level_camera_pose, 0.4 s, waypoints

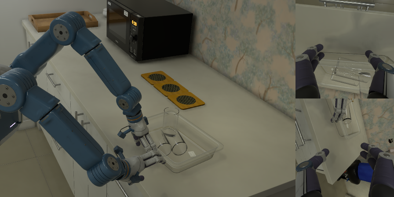R 53 768 961, 57 48 67, 60 -80 6, 80, tips 0 -49 146, 12 48 147, -12 48 147. L 40 849 1176, 30 95 4, -49 11 87, 106, tips 0 62 146, 12 -61 146, -12 -61 146. Camera 892, 3 47 88, 100 -6 0
R513692490557548567560420506080t500500500i500500500m500500500 L510712544530595504451511587106t500500500i500500500m500500500

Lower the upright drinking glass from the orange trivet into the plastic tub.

Rm500501500 L513712547531595505452511587106i500500501m500500501
